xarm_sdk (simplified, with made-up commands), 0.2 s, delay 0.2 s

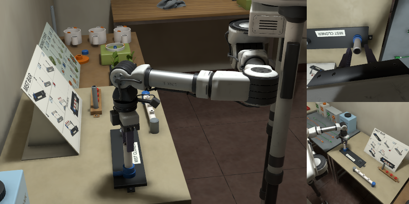R 558 364 127, 0 0 -100, -53 85 0, 38. Base. Camera 206 1382 803, 23 -86 -45, -97 -24 -3
arm.set_servo_cartesian([557.6, 364.4, 127.0, -179.8, 0.2, -147.8])
arm.set_gripper_position(296)
base.move(0.0, 0.0, 0.0)

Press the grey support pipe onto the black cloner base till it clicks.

arm.set_servo_cartesian([588.9, 316.7, 153.4, -179.8, 0.2, -147.1])
arm.set_gripper_position(338)
base.move(0.1, 0.1, 0.0)
